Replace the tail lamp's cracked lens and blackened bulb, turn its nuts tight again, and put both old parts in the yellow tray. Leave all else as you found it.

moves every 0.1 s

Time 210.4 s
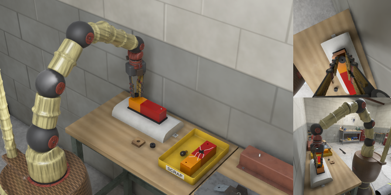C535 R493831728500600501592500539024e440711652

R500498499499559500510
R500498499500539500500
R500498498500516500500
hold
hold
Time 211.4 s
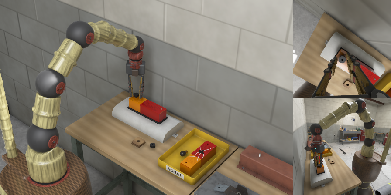C535 R493831728500600500600500495034e440711652

R500498499501438500500
R500499498501437501500
R500499498500436501500
R501498498500436500500
R500498499500436500500
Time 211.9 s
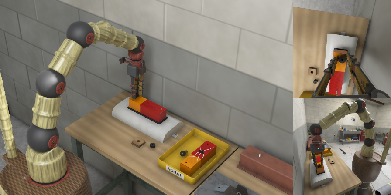C535 R493831728500600500538500593034e440712653

R500498498501437500500
R500499498500437500500
R500498498500437500500
R500498499500436501500
R500498499500436501500
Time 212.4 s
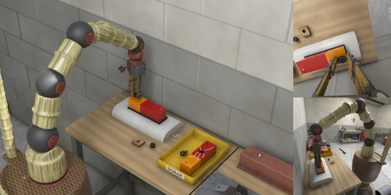C535 R493831728500600500433500574034e440712653

R500498499500436500500
R500498499501437500500
R500498499501437500500
R500499498500437500500
R500499499500436500500
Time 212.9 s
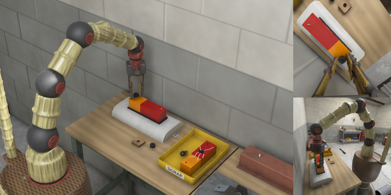C535 R493831728500600500404500472034e440712652

R500498499500436501500
R500498499500436501500
R500498498500437500500
R500498498501437500500
R499498499501436500500
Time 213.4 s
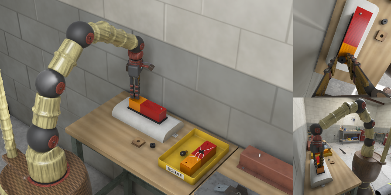C535 R493831728500600500484500401034e440712652

R499498499500436500500
R500499499500441500466
R500498498500462500500
R500498498500484500500
hold
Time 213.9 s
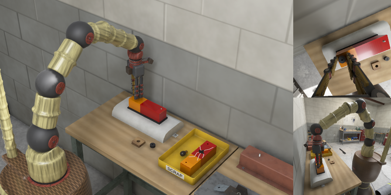C535 R493831728501600500550499413034e440712652

hold
hold
hold
hold
hold
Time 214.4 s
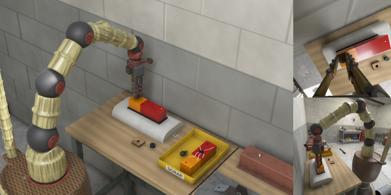C535 R493831729501600500550500413024e440712652

hold
hold
hold
R501498498500525500500
R501498498500550500500
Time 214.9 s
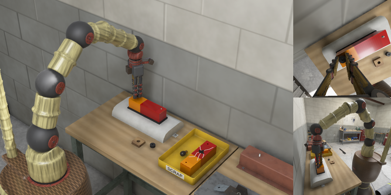C535 R493831729500600500530500405024e440712652

R501498498500563500500
R501498498500564500500
R500498498500564499500
R500498498500564499500
R500498498500564499500
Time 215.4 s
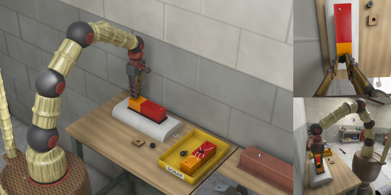C535 R493831729500600500427500431024e440712652

R500498498500564500500
R500498498500564500500
R500498498500564500500
R500498498500563499500
R500498498499563499500
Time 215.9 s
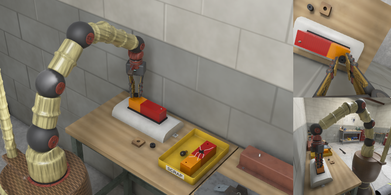C535 R493831728500600500403500525024e440712652

R500498498499564500500
R500498498499564499500
R500498499500563499500
R500498499500563499500
R500498499499563499500
